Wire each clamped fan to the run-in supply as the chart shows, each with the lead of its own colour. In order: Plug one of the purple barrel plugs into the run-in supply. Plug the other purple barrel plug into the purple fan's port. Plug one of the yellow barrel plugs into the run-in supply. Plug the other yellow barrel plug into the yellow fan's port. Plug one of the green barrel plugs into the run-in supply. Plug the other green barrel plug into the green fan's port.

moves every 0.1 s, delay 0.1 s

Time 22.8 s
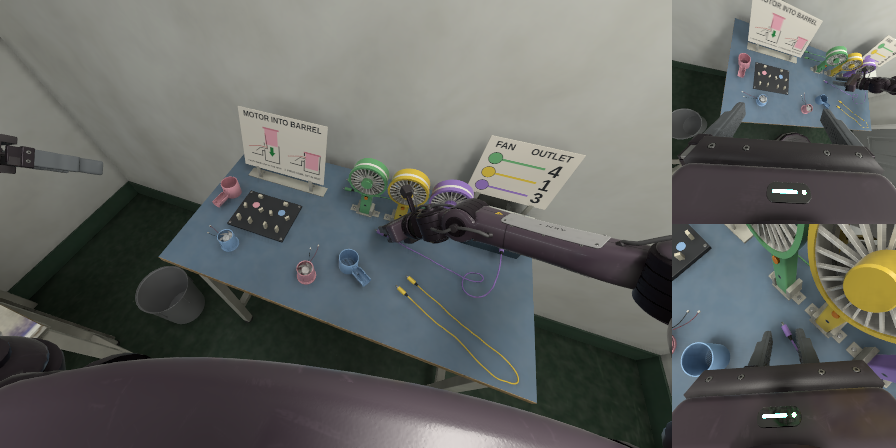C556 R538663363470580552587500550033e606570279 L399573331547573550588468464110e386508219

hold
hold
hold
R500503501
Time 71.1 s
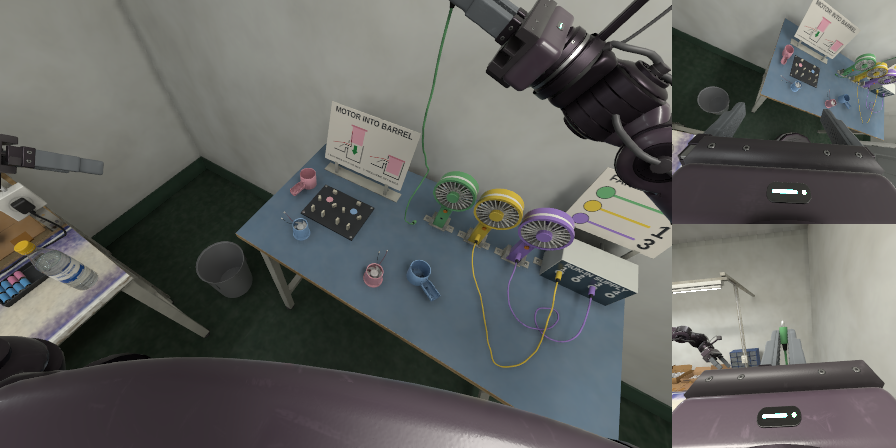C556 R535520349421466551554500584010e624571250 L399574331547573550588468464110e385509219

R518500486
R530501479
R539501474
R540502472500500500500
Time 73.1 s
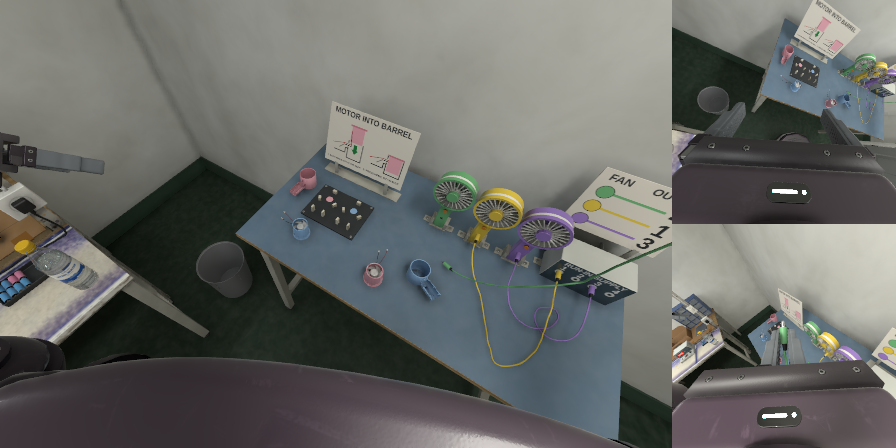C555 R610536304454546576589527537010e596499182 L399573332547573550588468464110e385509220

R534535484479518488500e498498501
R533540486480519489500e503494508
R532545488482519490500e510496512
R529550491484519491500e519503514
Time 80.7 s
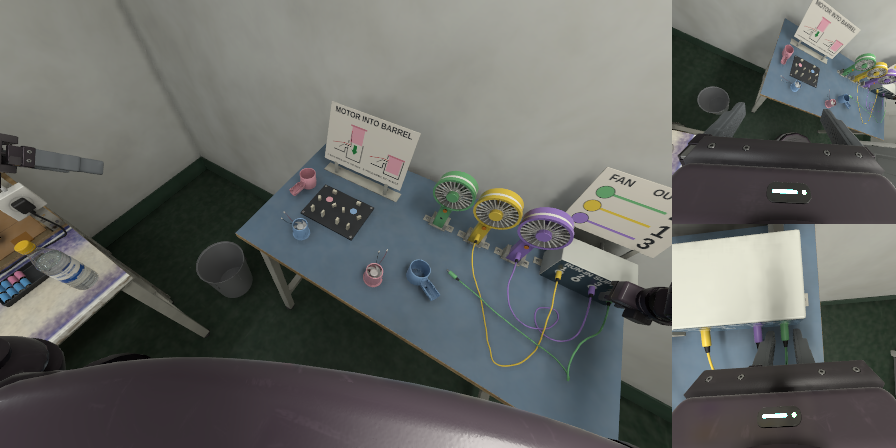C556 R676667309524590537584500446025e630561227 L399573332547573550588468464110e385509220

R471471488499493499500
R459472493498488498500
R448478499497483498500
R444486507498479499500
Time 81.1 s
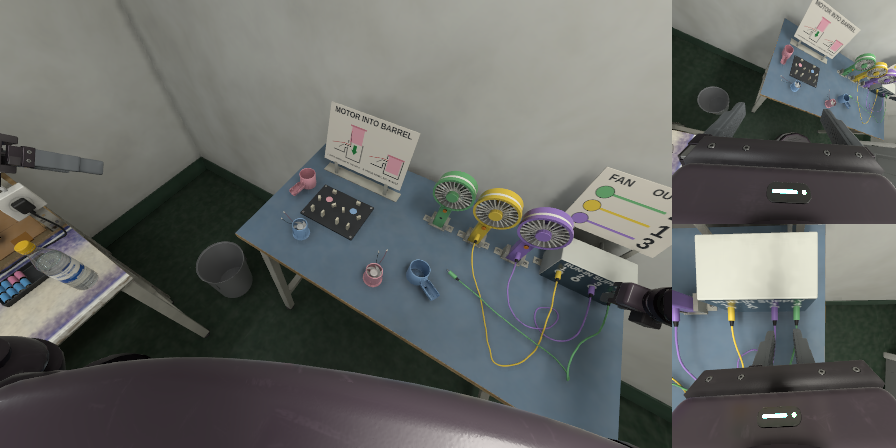C555 R664656305522590538589497455025e632549220 L399573332547573550588468464110e385509220

R445492512499477499508
R446496514500476500500
R447498515501475501500
R447499515502474502500
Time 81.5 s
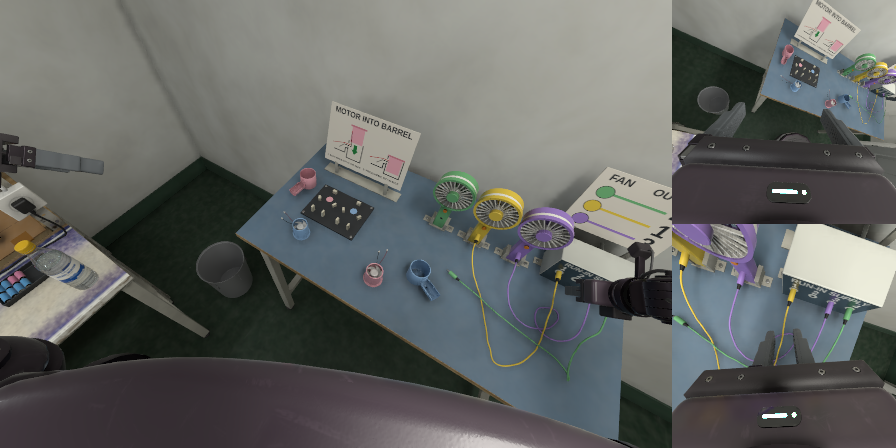C556 R640651310510590541599495487025e632545219 L399573332547573550588468464110e385509220

R447499515503473503500
R447500515505473504500
R447502515506475505500
R446506516507476505500
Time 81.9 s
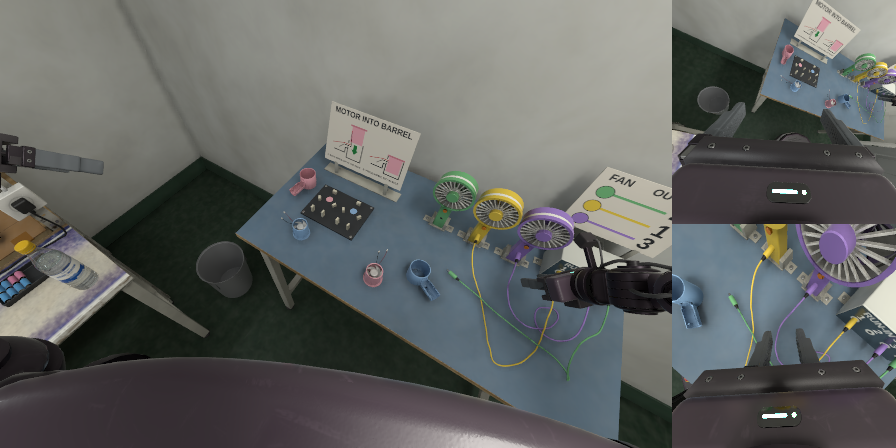C555 R616651317489588545596498527033e632550221 L399573332547573550588468464110e385509220

R448510517508478505500
R455518516507482505500e495528518
R463523514506486504500
R476521511504492502500
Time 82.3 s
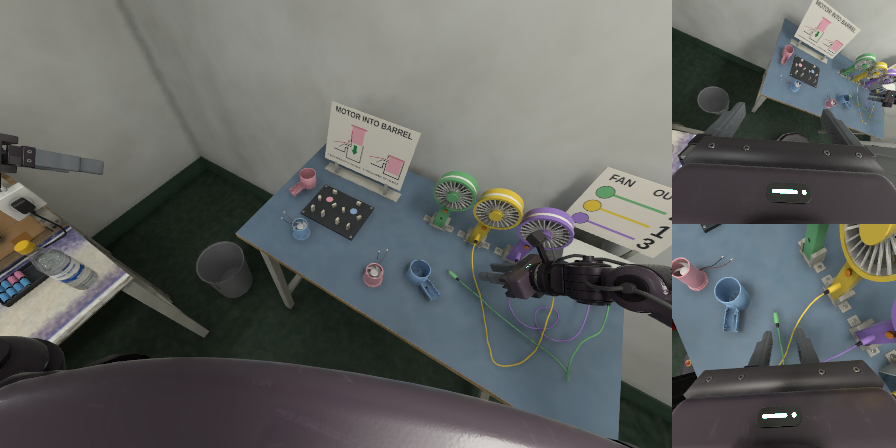C555 R594656324467582547582501557033e631562228 L399573332547573550588468464110e385509220

R489517505
R497510502
R499505500
hold
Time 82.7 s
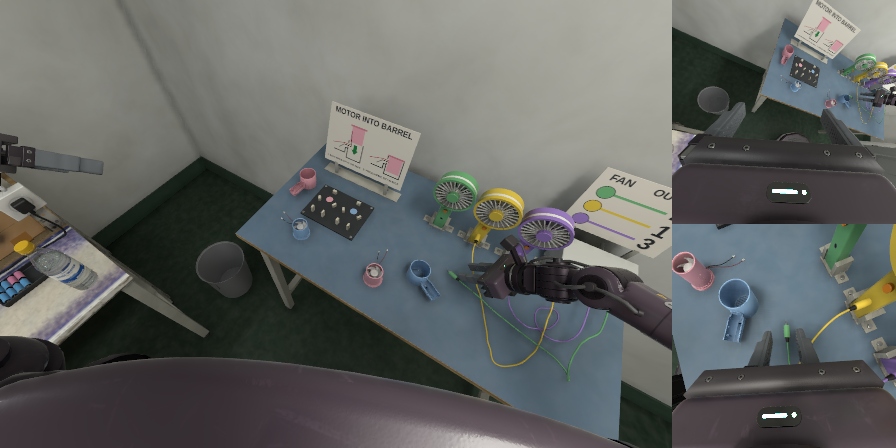C556 R587664328462580547578500563033e628569232 L399573332547573550588468464110e385509219

R500500499
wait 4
R501499499
hold
hold
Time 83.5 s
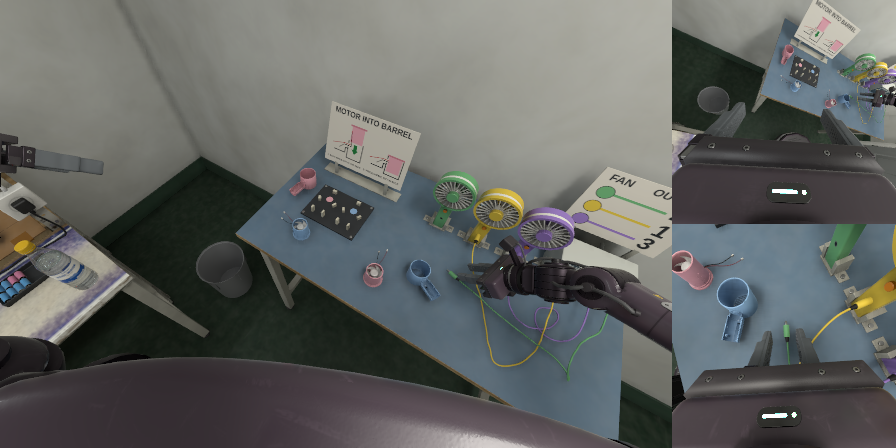C556 R587665328462580547578500562033e628569232 L399573332547573550588468464110e385509219

hold
R500503500
R499507501
R498514503
R498519505
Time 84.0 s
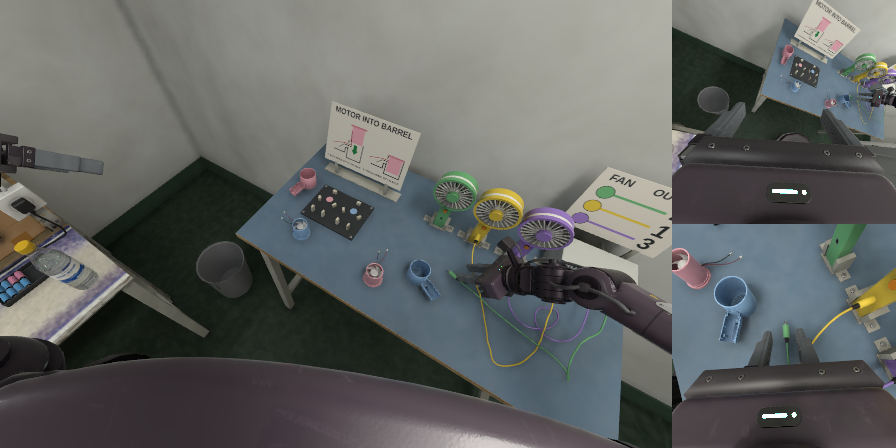C556 R587667329462580547578500562033e628571233 L399573332547573550588468464110e385509220

R497522505
R496522505
R497516503
R498509502
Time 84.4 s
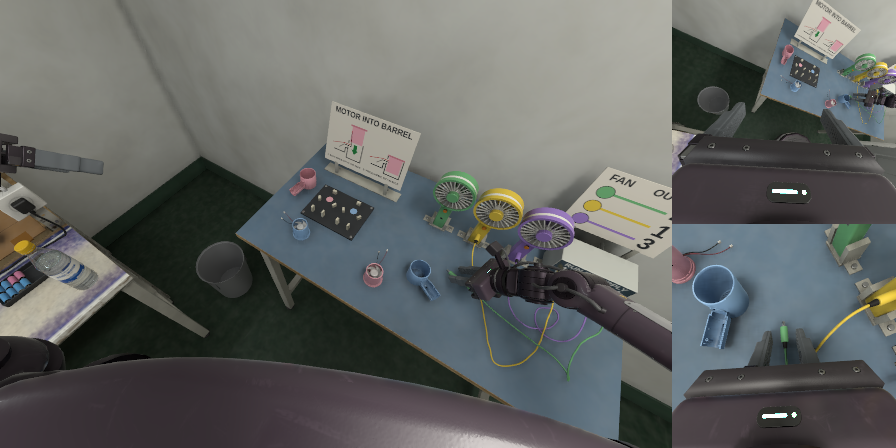C556 R586676331462580547578500562033e624577237 L399573332547573550588468464110e385509219

R500505500
R500502500
R500501499
hold
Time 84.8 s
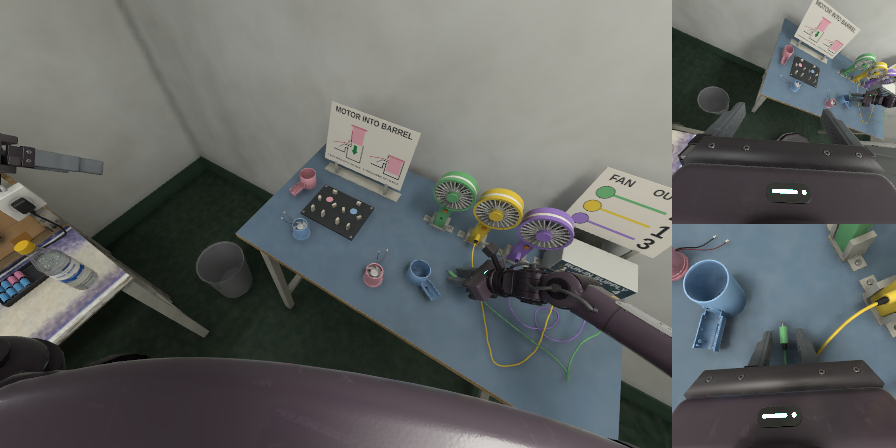C555 R586678332462580547578500562033e623579238 L399573332547573550588468464110e385509220

R500500499500500500466
hold
hold
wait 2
R500500500
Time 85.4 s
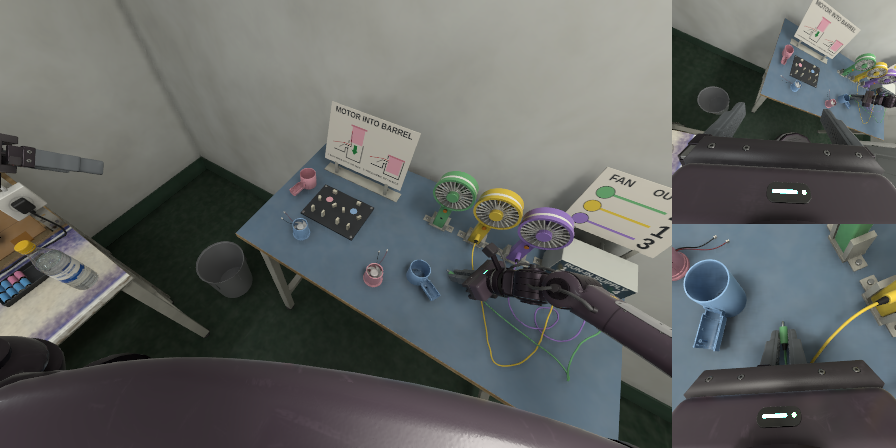C555 R585678332462580547578500562011e623579238 L399573332547573550588468464110e385509220

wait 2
R500497500
R500493500
R500483500
R499474501500502499500
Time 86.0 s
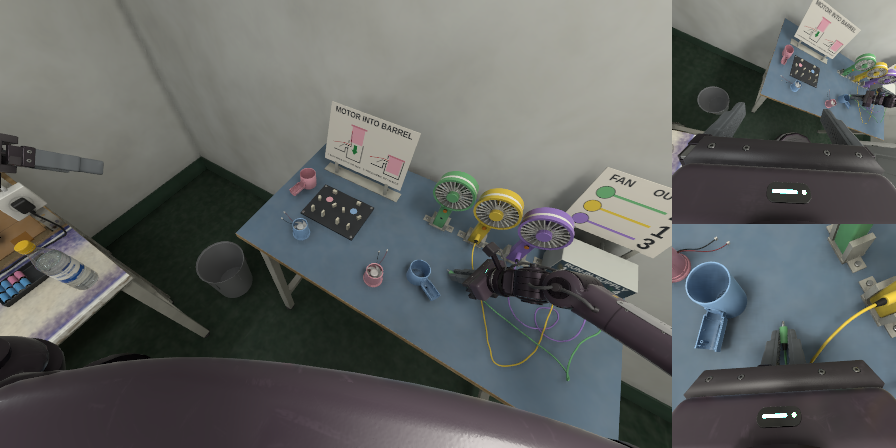C556 R585677332462580547578500562010e624579238 L399573332547573550588468464110e385509219

R499465504497511498500
R497460508494521497500
R493464513494527497500
R490472518495530497500e495506517
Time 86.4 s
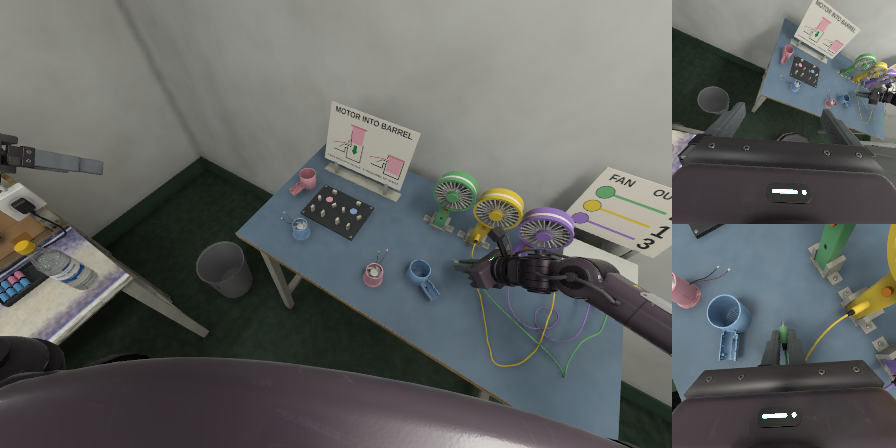C555 R585663334473583549588500548010e626573236 L399573332547573550588468464110e385509219

R488481523497531497500
R487489525499531497500
R486497527501531498500
R487502528503531498500
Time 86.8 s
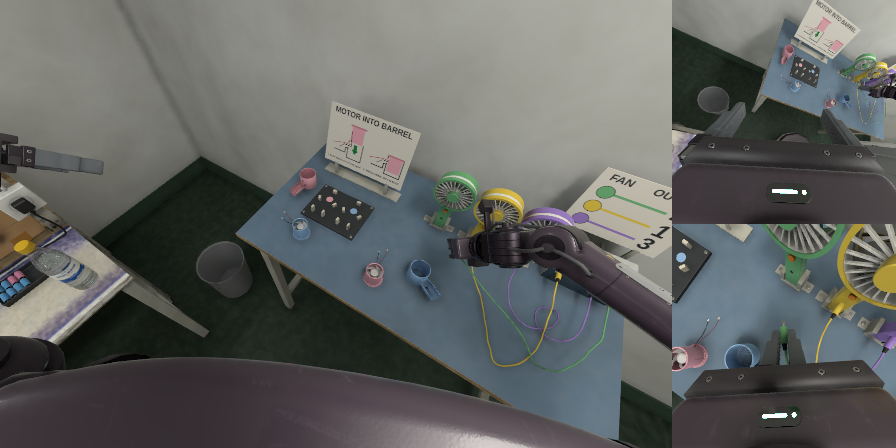C556 R580654344500586551600498504010e622579245 L399573332547573550588468464110e385509219

R491509530505530499500
R496515531506529499500
R502521529506523499500e472512527
R506523525506516500500e480504522
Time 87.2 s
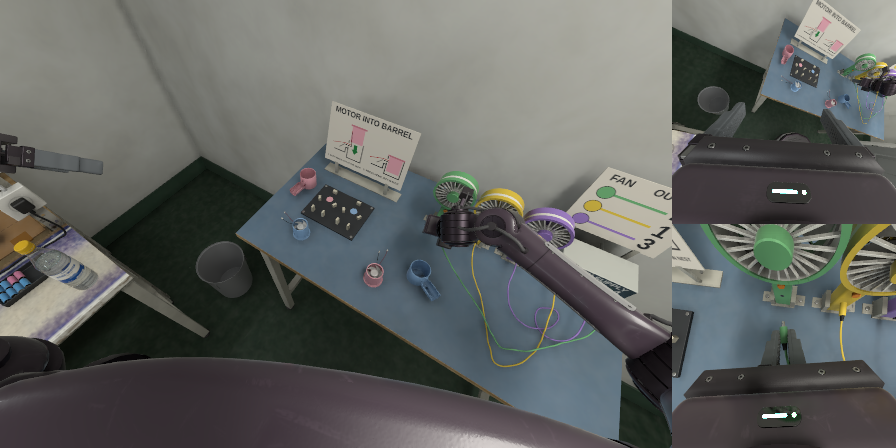C556 R576657355522583551594497465010e608591258 L399573331547573550588468464110e386509219

R509518517504509500500
R507512509502503500500
R505507504
R503504501
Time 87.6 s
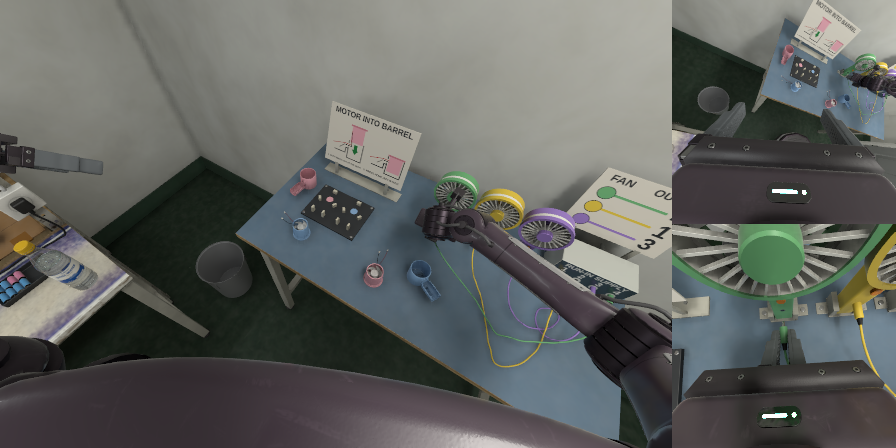C556 R578666365533580550584500445010e601593265 L399573331547573550588468464110e386509219

hold
hold
R501500499
hold
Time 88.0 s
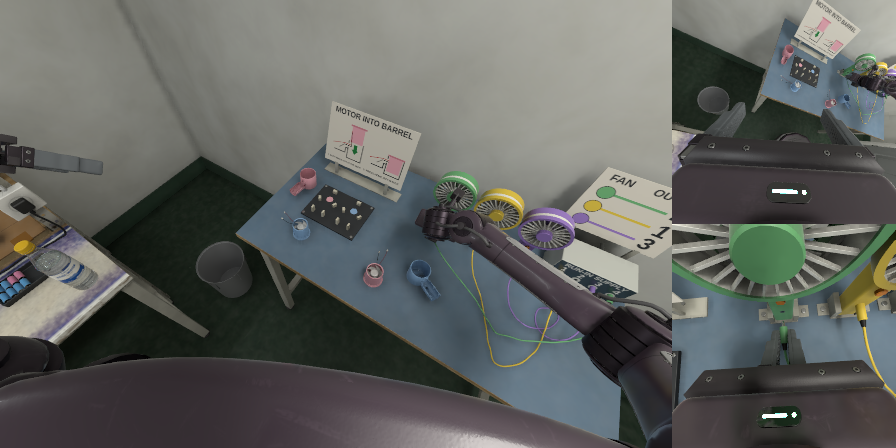C556 R578667366533580551584500446010e601593265 L399573331547573550588468464110e386509219

hold
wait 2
R502500498
hold
R501499499
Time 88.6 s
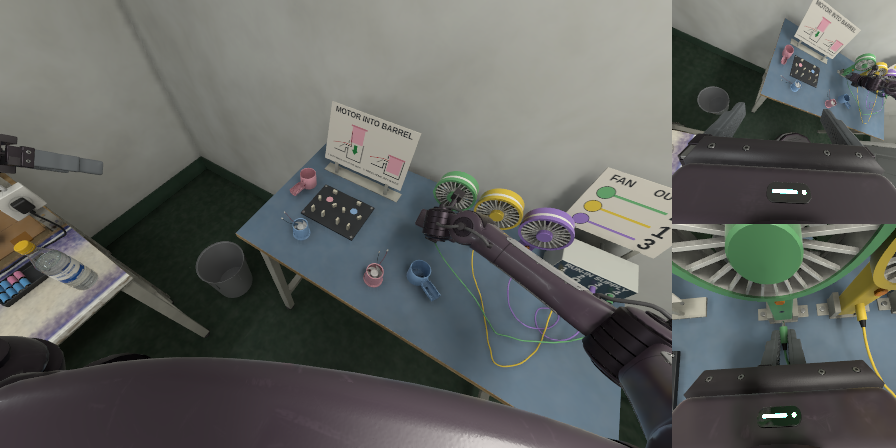C556 R578668366533580551584500446010e601593265 L399573331547573550588468464110e386509219

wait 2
R502499502
R503498505500499501500
R504498506
R504499505
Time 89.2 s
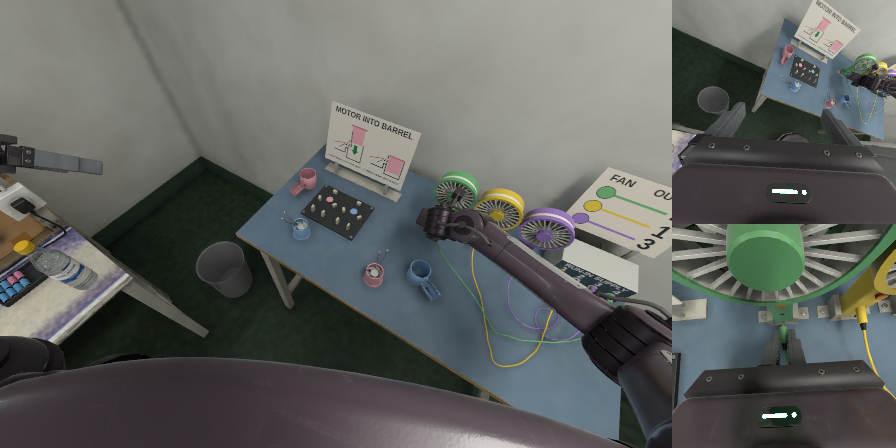C556 R579667367532580551584500446010e601592266 L399573331547573550588468464110e386509219

R504500505
R504499505
R504498505
R506498507
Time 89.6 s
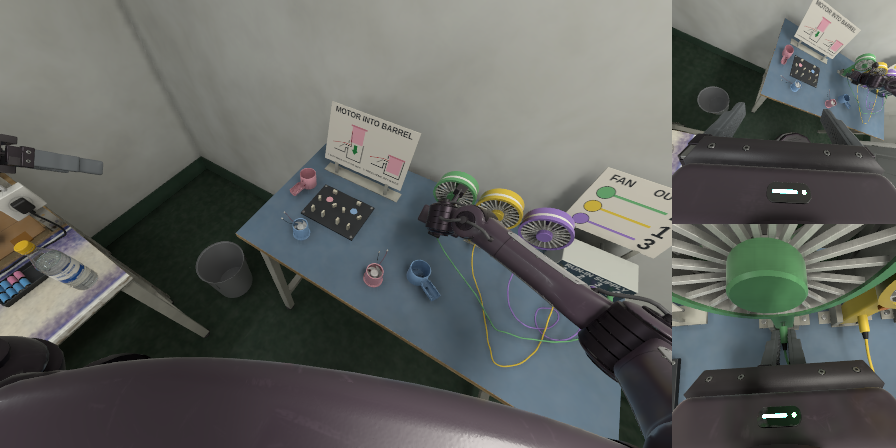C556 R580667370532580550584500446010e600592267 L399573331547573550588468464110e386509219

R507498509
R508497511
R508497512
R509497512
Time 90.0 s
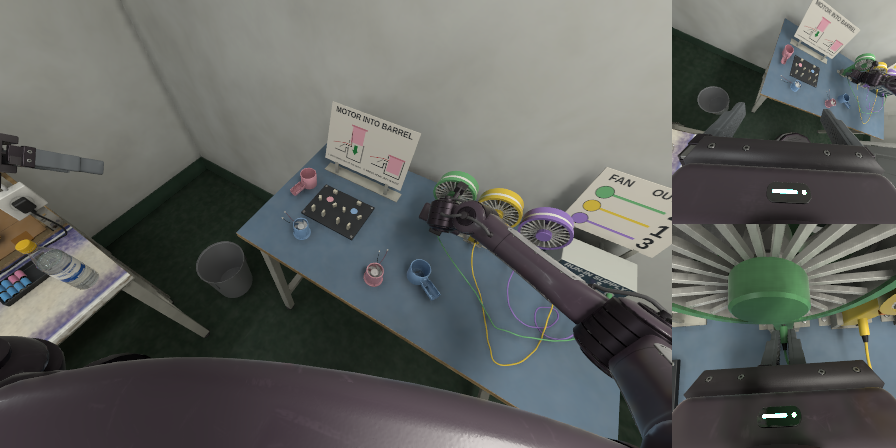C555 R581667372531581549585499447010e599592270 L399573332547573550588468464110e386509221

hold
hold
hold
R505497506
R503497502
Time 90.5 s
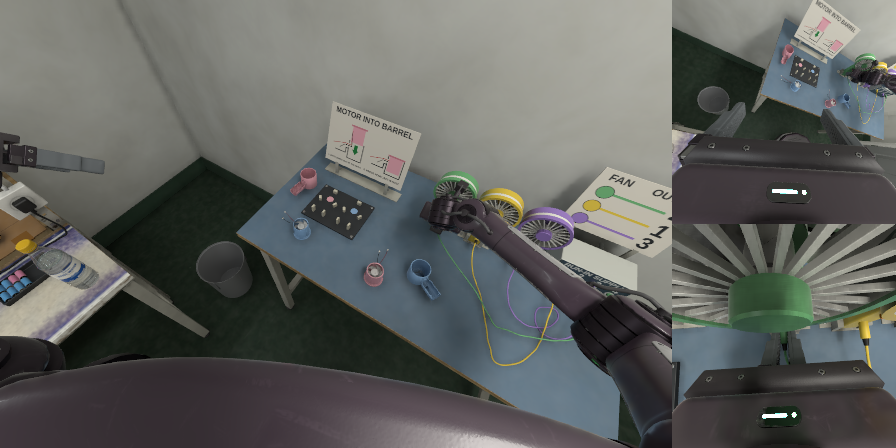C555 R582667373531581549585499447010e599592270 L400573332547573550588468464110e386509221

R501497500
R500498498
R499498498
hold
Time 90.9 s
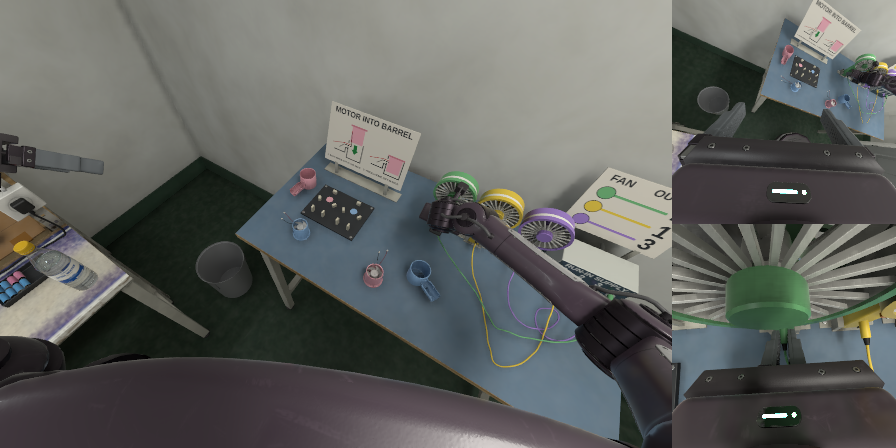C556 R581667371532580550584500446010e599592268 L399573332547573549588468464110e385509219

hold
hold
R500499498
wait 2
R500499498
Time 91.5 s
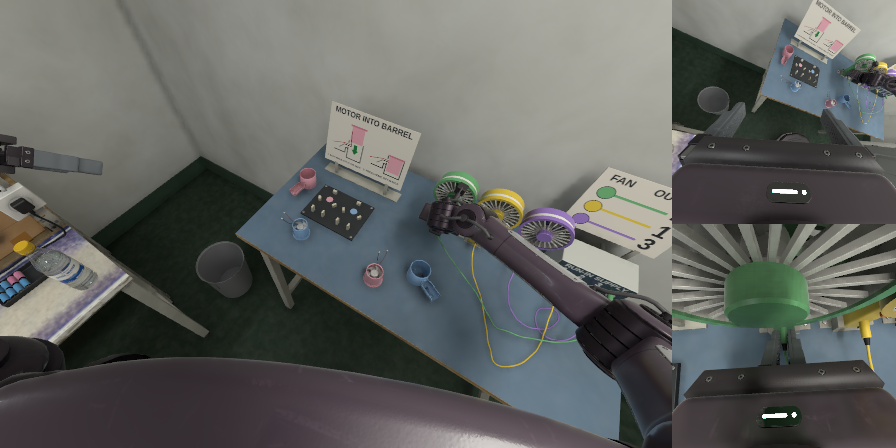C556 R581667371532580551584500446010e599592267 L399573331547573550588468464110e385509219

R500499498500500500515
hold
hold
hold
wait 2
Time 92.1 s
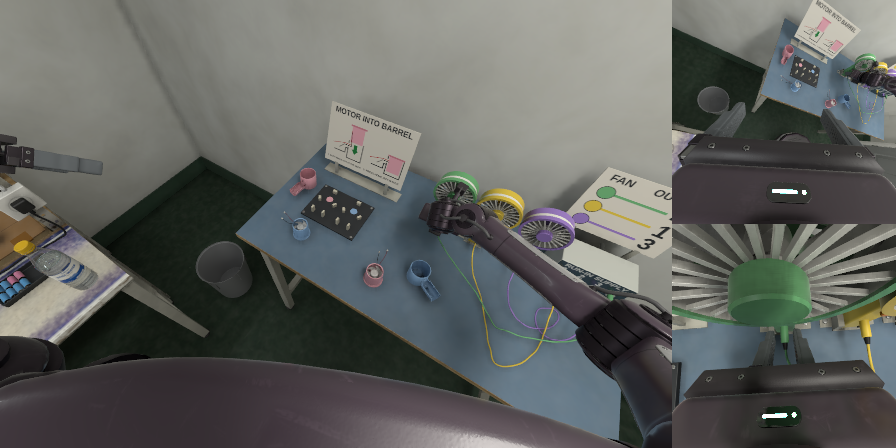C556 R581667371532580551584500446025e599592268 L399573331547573550588468464110e386509219

hold
R499496496
R495490491
R492483484501501498500
R489477478503502496500
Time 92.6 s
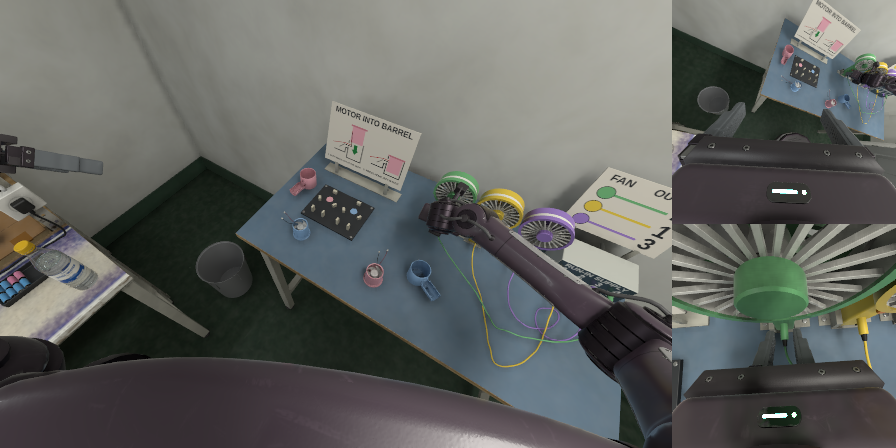C556 R580666370532580551584500446025e600592266 L399573331547573549588468464110e385509219

R486471473505502493500
R484466470507503490525
R481467468502503495500
R479468468496501502500
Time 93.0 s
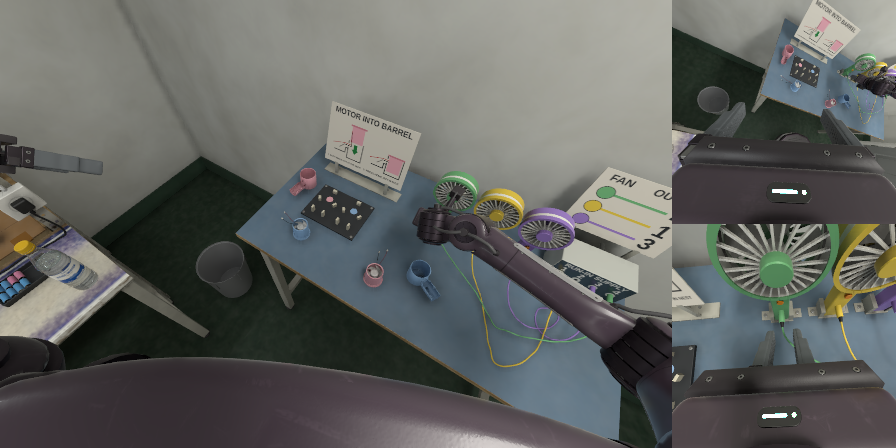C556 R574653359542572555582496444025e606591261 L399573331547573550588468464110e385509219

R481473473491499507500
R486479478490499509500
R489485481489499511500
R490486481490499510500
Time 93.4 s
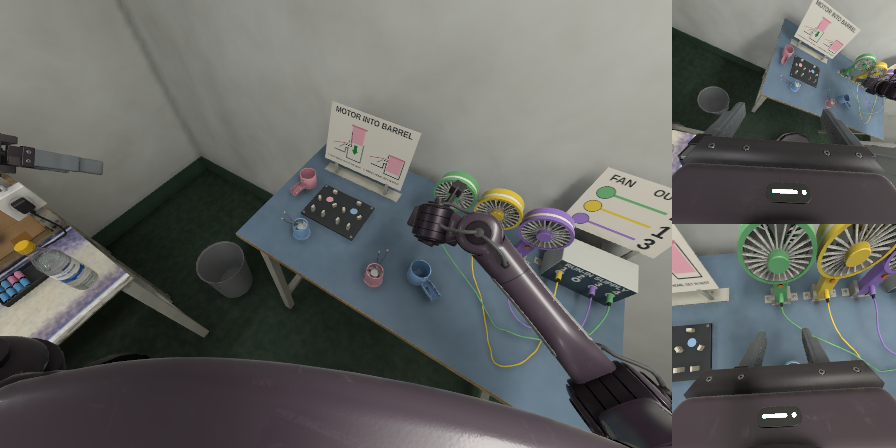C556 R565641347535581548583497444050e593607249 L399573331547573550588468464110e385509219

R490486480491499508500
R492487484495499505500
R495490488498500502500
R498494493
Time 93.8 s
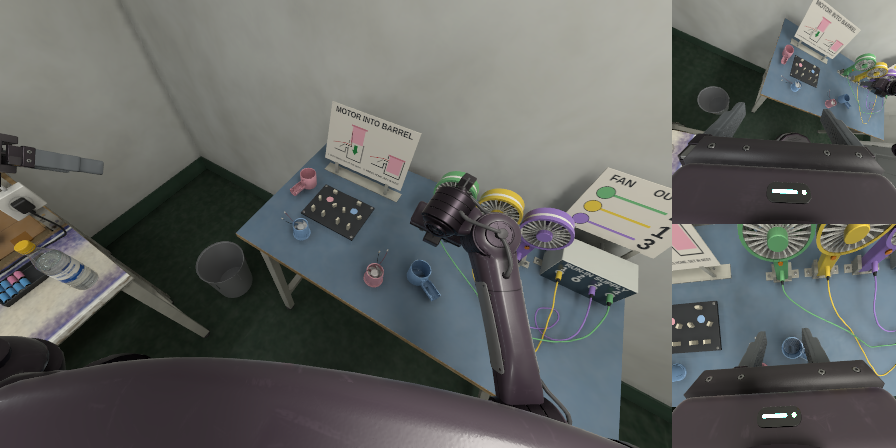C556 R561636340524589538584500446050e568618242 L399573332547573550588468464110e386509219

hold
hold
hold
hold
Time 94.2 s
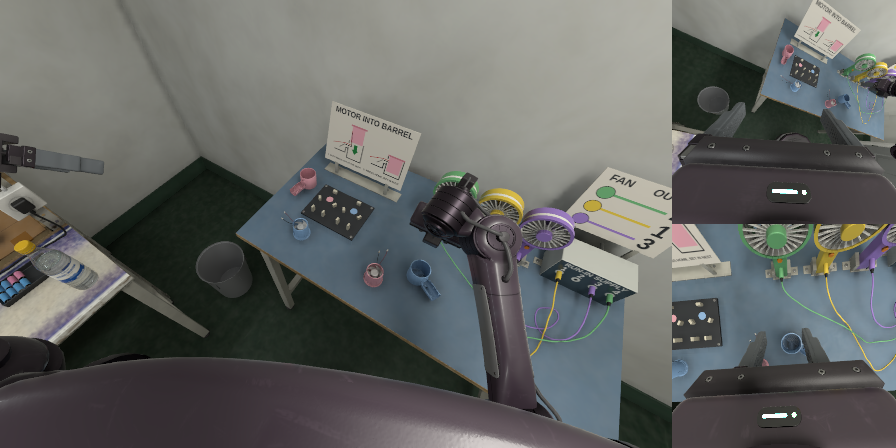C556 R560634338524590537584500446050e566618242 L399573332547573550588468464110e386509219

hold
hold
hold
R501500500
hold
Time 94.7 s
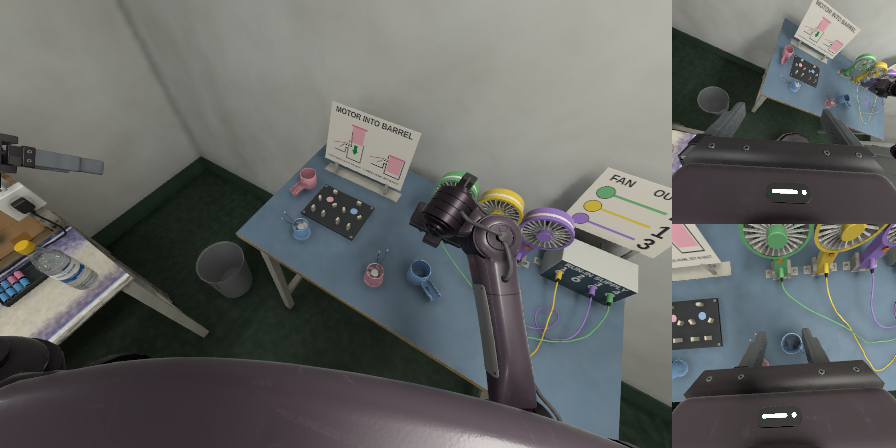C556 R560634338524590537584500446050e566618242 L399573332547573550588468464110e386509219

R500499499
hold
hold
hold
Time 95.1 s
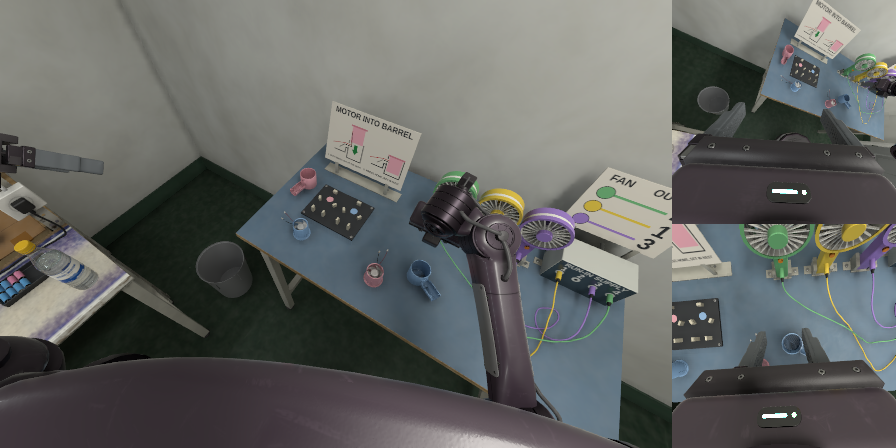C556 R560634339524590537584500446050e566618242 L399573332547573550588468464110e386509219

hold
hold
hold
hold
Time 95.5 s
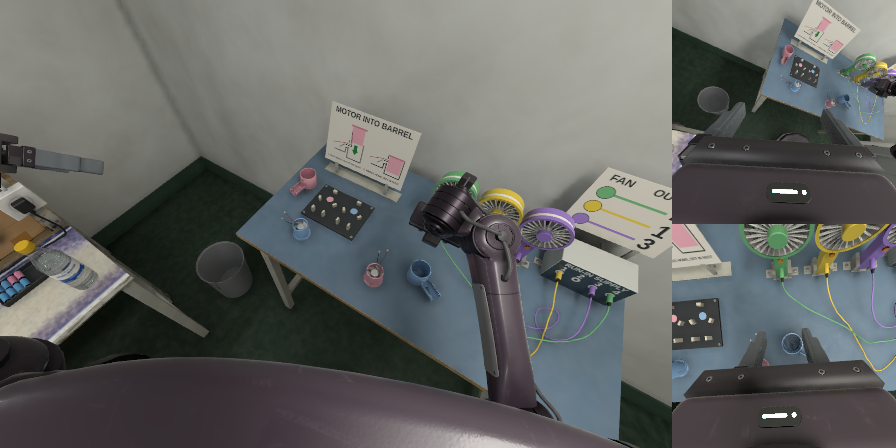C556 R560634339524590537584500446050e566618242 L399573332547573550588468464110e386509219

done
